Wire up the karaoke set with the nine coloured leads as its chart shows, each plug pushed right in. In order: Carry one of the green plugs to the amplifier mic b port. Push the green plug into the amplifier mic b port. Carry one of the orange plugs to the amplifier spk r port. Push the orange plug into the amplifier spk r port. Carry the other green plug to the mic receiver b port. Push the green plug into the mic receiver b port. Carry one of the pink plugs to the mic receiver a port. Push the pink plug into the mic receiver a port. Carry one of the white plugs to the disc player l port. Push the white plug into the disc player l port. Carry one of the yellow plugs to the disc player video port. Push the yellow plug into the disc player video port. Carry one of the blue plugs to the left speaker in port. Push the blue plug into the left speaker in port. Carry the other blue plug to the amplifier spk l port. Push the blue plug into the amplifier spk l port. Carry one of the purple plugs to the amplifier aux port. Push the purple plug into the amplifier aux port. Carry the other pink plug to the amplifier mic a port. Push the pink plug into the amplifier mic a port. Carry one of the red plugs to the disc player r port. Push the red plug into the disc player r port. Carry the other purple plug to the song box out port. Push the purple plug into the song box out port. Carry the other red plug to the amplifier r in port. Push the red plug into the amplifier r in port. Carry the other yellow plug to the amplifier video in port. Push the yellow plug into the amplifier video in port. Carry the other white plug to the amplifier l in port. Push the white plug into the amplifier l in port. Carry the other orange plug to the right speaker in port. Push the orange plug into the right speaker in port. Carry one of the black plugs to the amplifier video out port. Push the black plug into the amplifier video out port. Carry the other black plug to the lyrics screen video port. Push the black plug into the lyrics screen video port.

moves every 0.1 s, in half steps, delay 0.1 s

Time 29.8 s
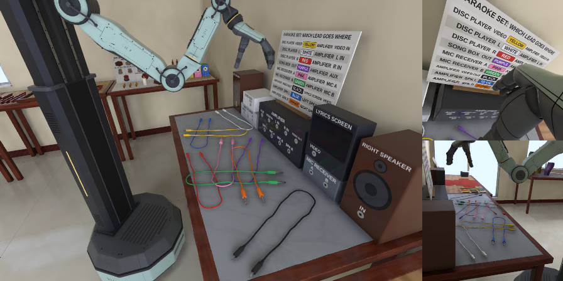C529 R541540480500600500596500472115t519487648i527625649m505626650r484626645e456549479

hold
Rm500498500
Ri497500500m500477498r500488501
Ri495500500m501448482r500451492
Ri493500499m502436455r502430465
Rm502454450r503441438
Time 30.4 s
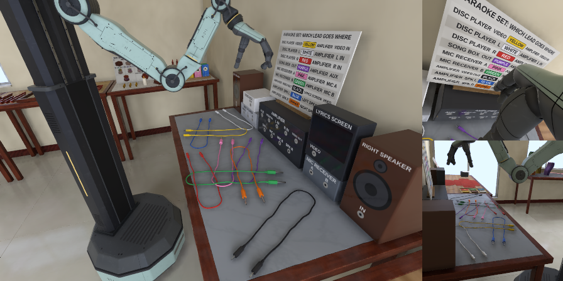C529 R541540480500600500596500472098t519487648i523624649m506585640r483591643e456549479

Rm502480465r504473445
hold
Rm500498492r500500491
Ri500501500m500500494
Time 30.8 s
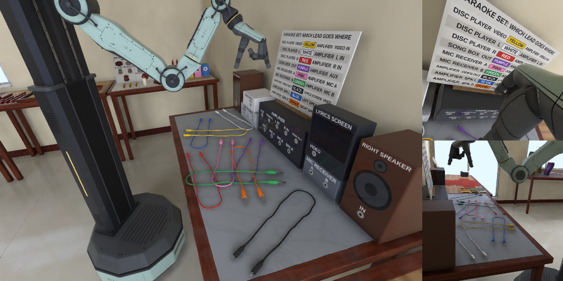C529 R541540480500600500596500472080t520487647i520621650m508552595r487549581e456549480

R490510495502506499500t500503501i500497500
R475528490504516499500t500507501i500494500
R460546482504526499500t500510501i500491500
R446560474506536498500t500511500i500490500
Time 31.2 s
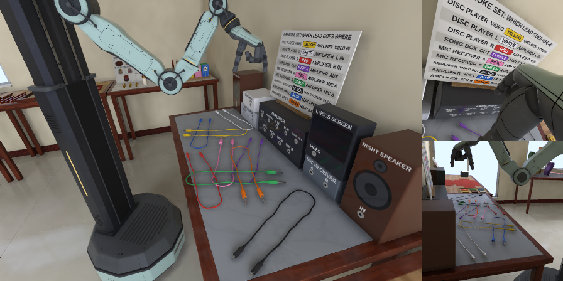C529 R539543479501600501594500466076t520490648i520617650m508553590r487549580e453552479

R437570471507542495500t500510500i500490500
R432578469507546495500t500510500i500489498
R430580469507548495500t500510500i500489492
R430580469507548495500t500510495i501490486
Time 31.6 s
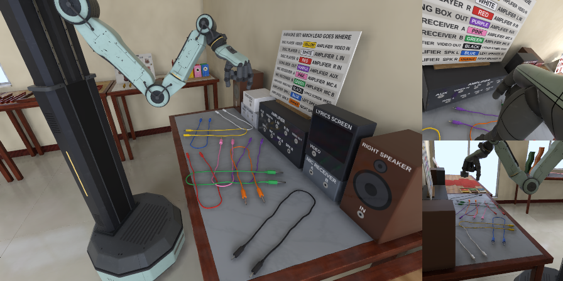C529 R523560473506600507576500435053t520505649i520601649m508553590r487549580e437564479

R430580469506546494500t501511488i502491483
R430580469504546494500t501510484i502492488
R430580469504548494500t501507487i501491495
R430580469504548492500t501507491i501490499
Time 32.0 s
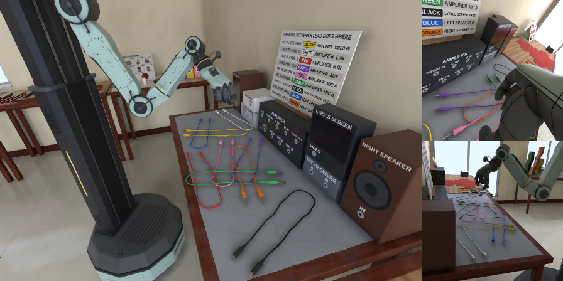C529 R508578466514599508548500412032t521520635i522588631m508553590r487549580e417575477

R430582469502548493500t501508495i501495500
R432580469502548493500t501510498i501495500
R434578470500544494500t500508499i500496500
R438572475500542494500t500503500i500497500
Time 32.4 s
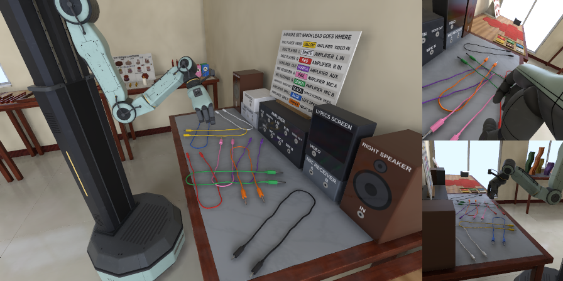C529 R493596459523597503513500401018t522530629i523580630m508553590r487549580e398580475

R446562479500538494500t500501500
R455552480498532494500t500501500
R465542485499524496500t500503500
R473532488499518498500t501502499i501496499m500500499r500500499
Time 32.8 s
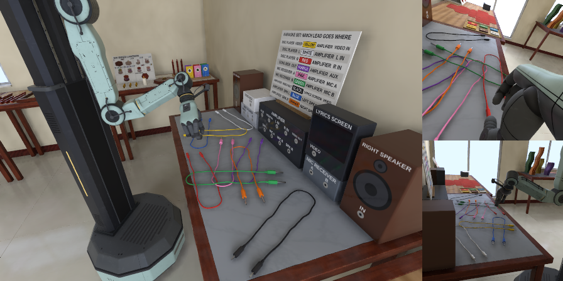C529 R483608454528596496488500401014t522532629i523578630m508553590r487549580e385581473

R482520491499512498500t500501500i500499500m500500499r500499500
Rt500502499i500498499r500500499
Rt500501500i500502500m500500501r500500501
hold
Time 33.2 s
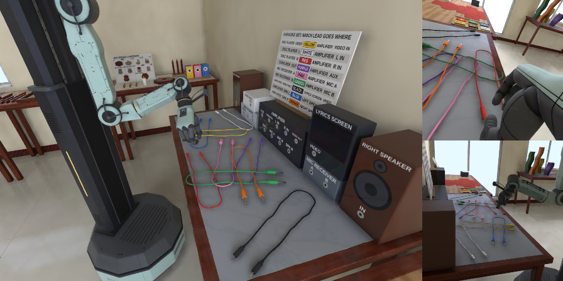C529 R479613452529595493479500402010t522535628i524576630m508552589r487548579e382581473

hold
R500496500
R500486500e500486500
R500472500e500468500
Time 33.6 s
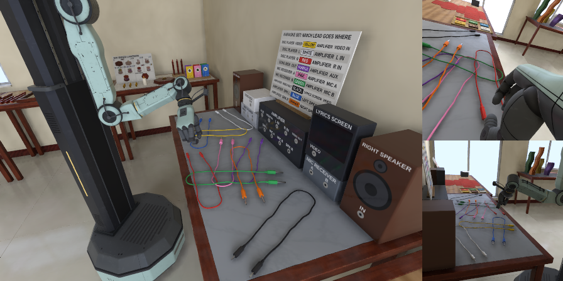C529 R479612452529595493479500402011t522535628i524578630m508552590r487548580e382581473

R500458500e500458500
R498450501e503458501
R500452500e504460501
R500458500e503460501
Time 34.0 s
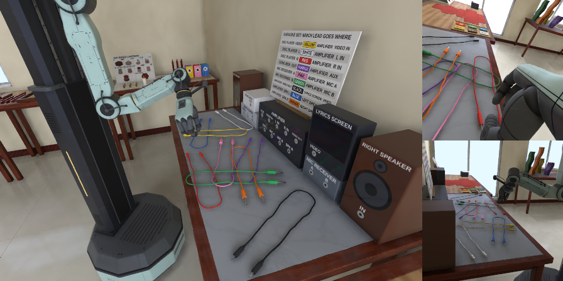C529 R478602452529595493479500402011t522535628i524578630m508552590r487548580e382573473

R500458500e502460499
R500460500e502460499
R500460500e502460499
R500462500e500460500
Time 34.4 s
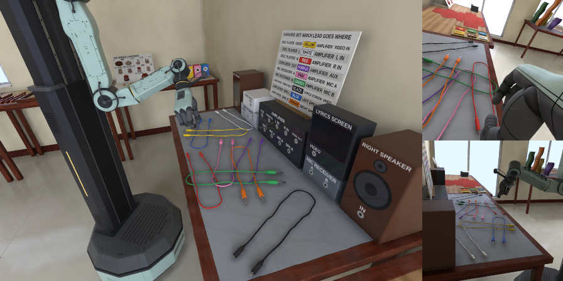C529 R479593452529595493479500402011t522535628i524578630m508552590r487548580e383564473

R500462500e500460500
R500460500e500460500
R500466500e500460500
R500476500e497462499
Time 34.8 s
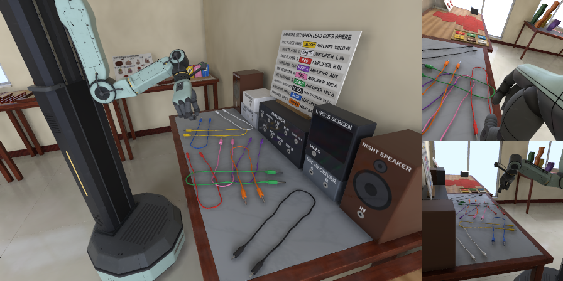C529 R479584452529595493479500402011t522535628i524578630m508552590r487548580e383555473

hold
hold
hold
hold
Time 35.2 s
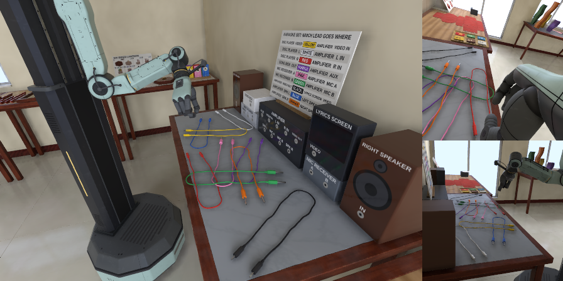C529 R478582452529595493479500402011t522535628i524578630m508552590r487548580e382550473

hold
B500500498
B500500493
B500500485
B500500477
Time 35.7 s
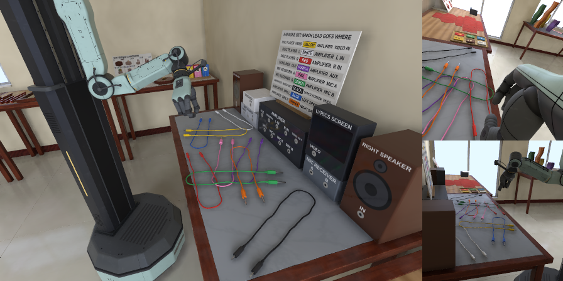C529 R478582451529595493478500402011t522535628i524578630m508552590r487548580e382551473

B500500469
R499500498 B500500463
B500500457
B500500451
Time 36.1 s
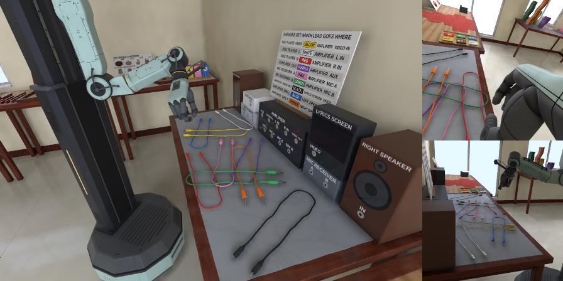C529 R475582441528595491469500405011t522535628i524578630m508552590r487548580e382551471

B500500446
B500500442
B500500439
B500500436
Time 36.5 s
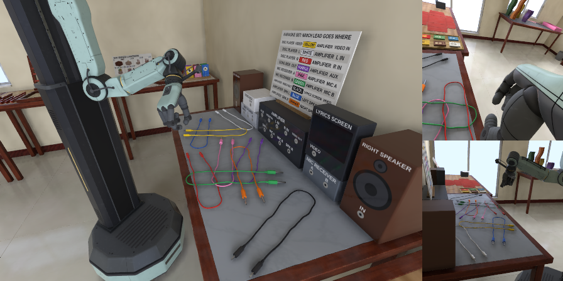C529 R468582423526595486454500411011t522535628i524578630m508552590r487548580e380551468

B500500435
B500500435
B500500435
B500500436
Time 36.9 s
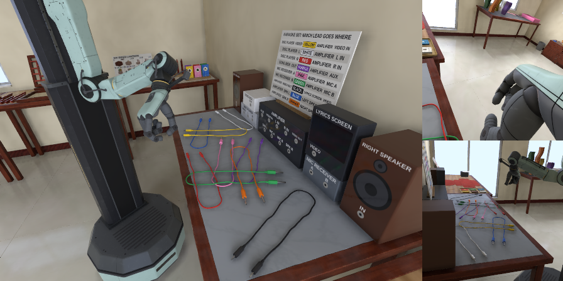C529 R454582403523595481437500422011t522535628i524578630m508552590r487548580e378551464

B500500439
B500500443
B500500447
B500500451
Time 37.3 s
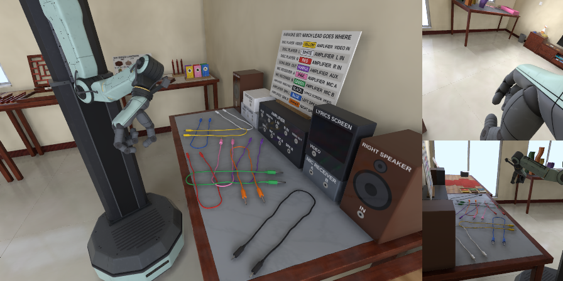C529 R438582386519595477424500436011t522535628i524578630m508552590r487548580e375551462

B500500457
B500500464
B500500470
B500500477
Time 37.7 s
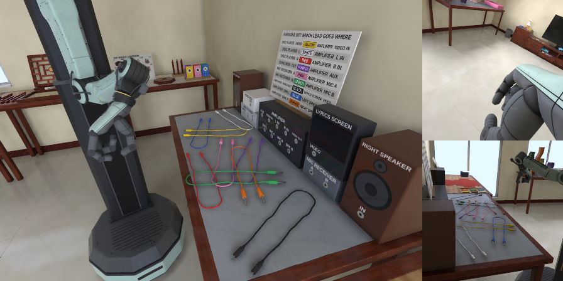C529 R426582378516595475416500445011t522535628i524578630m508552590r487548580e372551460

B500500486
R503500501 B500500494
B501500501
B505500508
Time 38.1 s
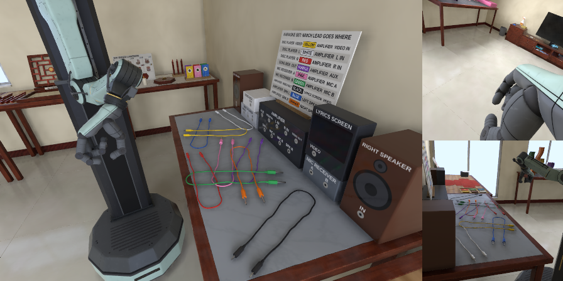C529 R420582374515595474413500451011t522535628i524578630m508552590r487548580e371551460

B510500516
R501500497 B514500524
B518501531
B523501538
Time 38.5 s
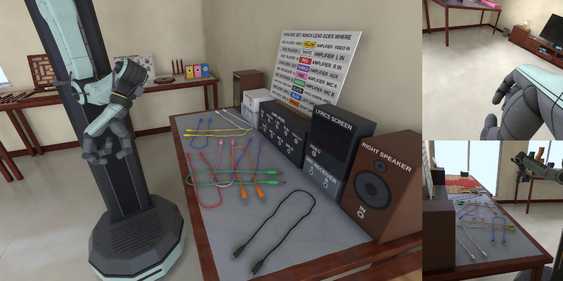C529 R426582373516595474415500447011t522535628i524578630m508552590r487548580e374551457

R503500501 B527501542
B529501547
B532502553
B535502557
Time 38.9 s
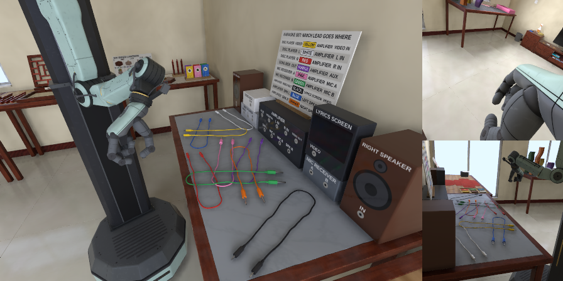C529 R445582373519595477423500436011t522535628i524578630m508552590r487548580e382551448

B537502559
B538502562
B540502564
B541503566
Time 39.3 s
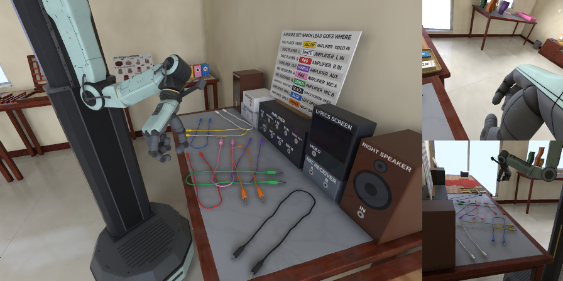C529 R472582376523595481436500423011t522535628i524578630m508552590r487548580e396551438

B541503567
B539503563
B539502561
B537502559
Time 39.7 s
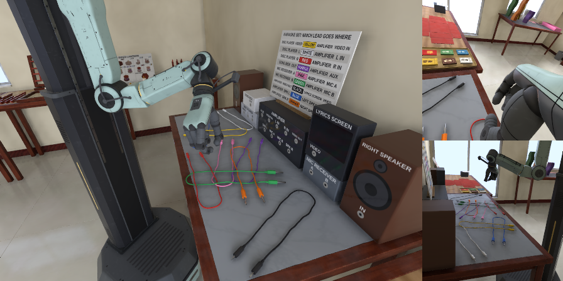C529 R497582383526595485451500413011t522535628i524578630m508552590r487548580e413551431

B535502558
B533502554
B531502549
B527502543
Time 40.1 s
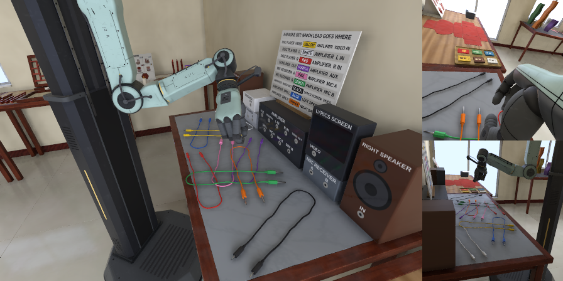C529 R523582397528595491470500405011t522535628i524578630m508552590r487548580e429551427

B523501536
B519501530
B515501525
B511501518
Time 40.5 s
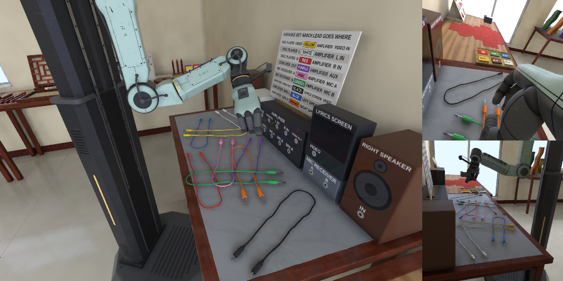C529 R537582408529595494481500402011t522535628i524578630m508552590r487548580e440551426

R499500498 B506501510
hold
hold
R496522499 B500500500
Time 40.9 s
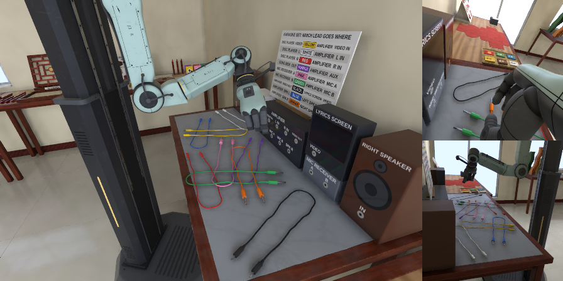C529 R540582411529595495485500401011t522535628i524578630m508552590r487548580e443551425

R497548499
R499570496
R498586494500502500500
R496590495
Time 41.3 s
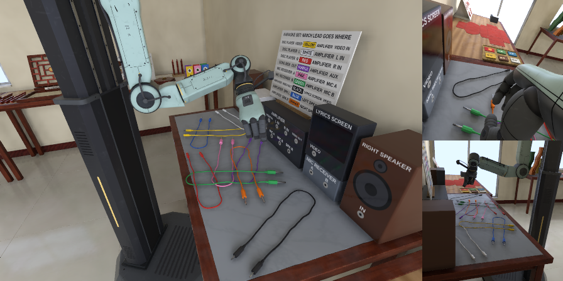C529 R540592410529595495485500401011t523535628i524578630m508552590r487548580e441551425

R494586496
R495576498
R497564499
R500550500
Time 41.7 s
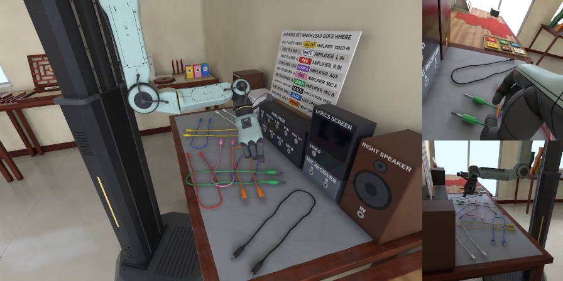C529 R539611409529596495484499401011t522535628i524578630m508552590r487548580e440550425

R500536500
R500518500
hold
hold
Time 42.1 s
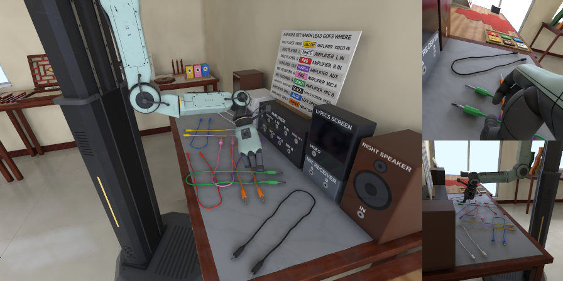C529 R539620409529595495484500401011t522535628i524578630m508552590r487548580e440551425

hold
hold
R514504497500498500500
R526508495500496500500
R532514495503496501500
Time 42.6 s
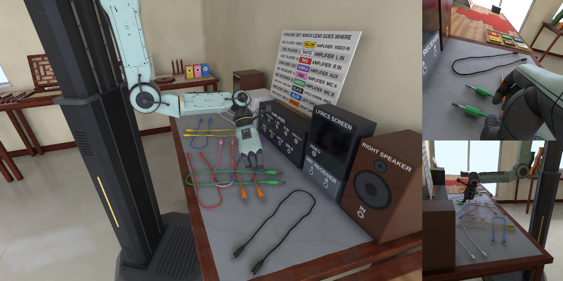C529 R540620409529595495485500401011t522535628i524578630m508552590r487548580e441551425

R530520496503496501500
R527522497500496500500
R516524498
R508522499500498500500
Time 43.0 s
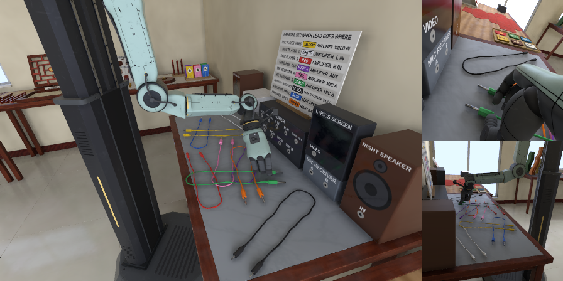C529 R547624408529596497488501401011t522535628i524578630m508552590r487548580e447550426

R502520499
R500516500
R500512500
hold
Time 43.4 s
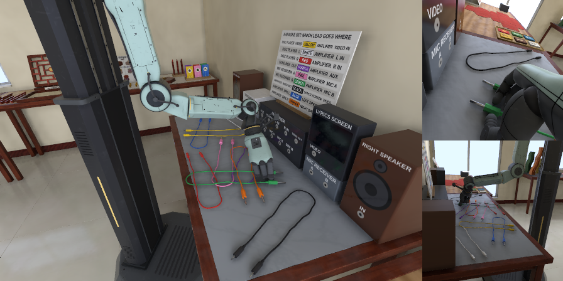C529 R548629408529596497489501401010t522536628i524578630m508552590r487548580e450550427

R500506500i499500501
hold
Rt499499501
Rt500499502
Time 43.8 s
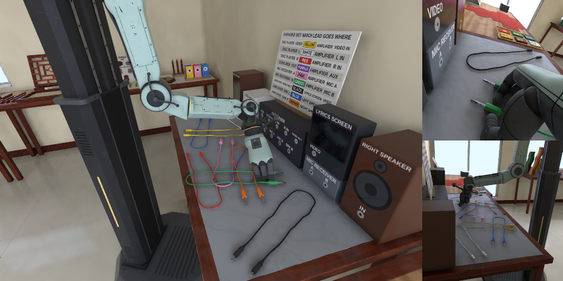C529 R548629408529596497489501401010t522536628i523578630m508552590r487548580e450550427

hold
Rt500498502
hold
Ri500500501
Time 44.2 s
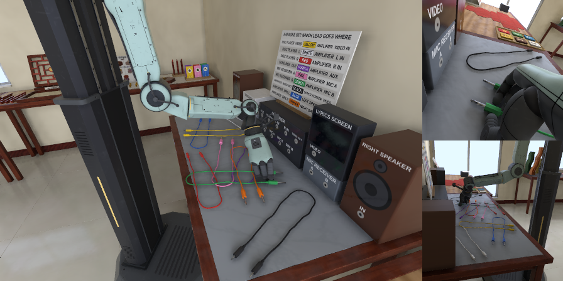C529 R548629408529596497489501401010t522536628i523578630m508552590r487548580e450550427

Rt500500501i500498501
R500506500t500504501i501495501
hold
Ri501495500
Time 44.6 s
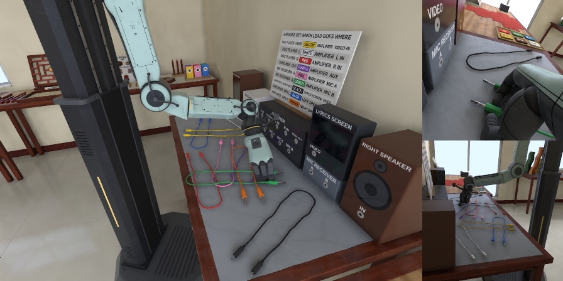C529 R548629408529596497489501401007t523538628i524574631m508552590r487548580e450550427

Ri500495500
Ri500495500
Rt500497500i500499500r500500499
Rt500505497i501493496m500500497r500500497
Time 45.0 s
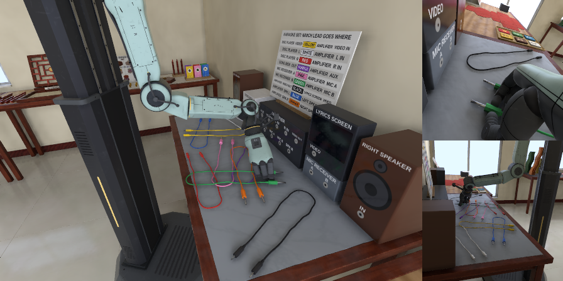C529 R548629408529596497489501401003t523539628i524570631m508552590r487548580e450550427

Rt501513493i502487492m500499496r500500496
Rt502518491i503484490r500500496
Rt502517492m500500496r500500496
Rt502518492i503484491m500500496r500500497
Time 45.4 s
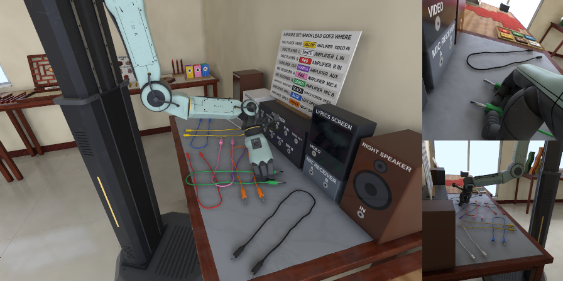C529 R548629408529596497489501401000t523541626i526568629m508552586r487548576e450550427

Rm500500496r500500497
Rm500500496r500501497
hold
R500498500i502483491m500500496r500501497
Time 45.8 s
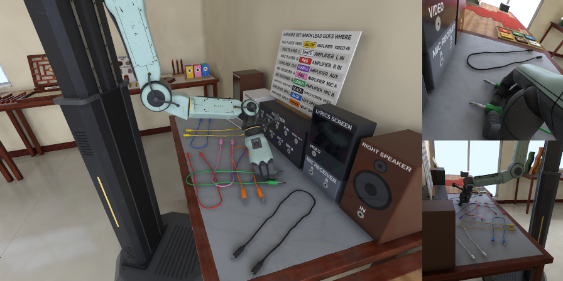C529 R548629408529596497489501401000t522541627i526568629m508552581r487549572e450550427

R498482501
R497464503t504516493i502484492m500501497r500501497
R495448515499496498500t504512495i502488494m500501498
R495438527500492500500t503511495i501490494m500501498r500501498
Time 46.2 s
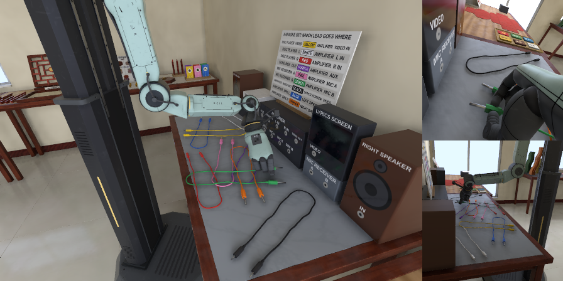C529 R548623409529596497489501401000t522541627i525568630m508553577r487550568e449550426

R493448551498486501500t503513494i502488493m500501499r499502499
R491466577498478501500t503516493i502486492
R491480588500474500500t503518491i503484491
R491486590500476500500i501483490
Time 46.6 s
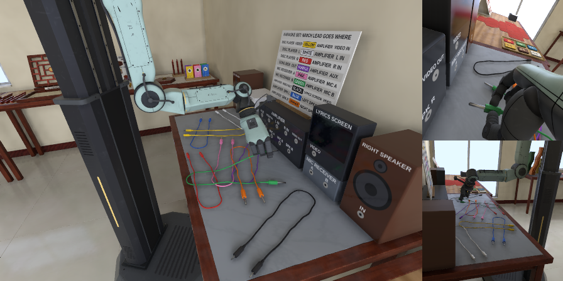C529 R546613422529596500502499400000t522541628i527568630m508554575r486552567e444551426

R492494581500478500500t504518491
R500500572503480501500
R510516552503486501500
R518530532502492499500
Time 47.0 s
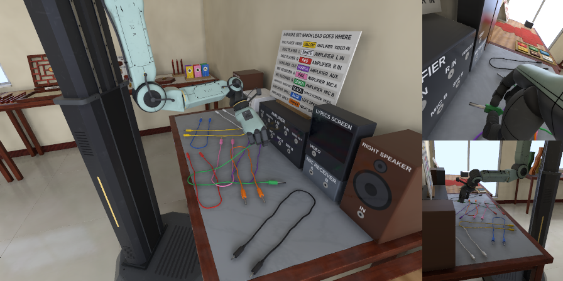C529 R545612439529596504517499402000t522541628i526568630m508554575r486552567e443551426

R519534517
R515528507
R509514501
R502504499t505517491i502484491
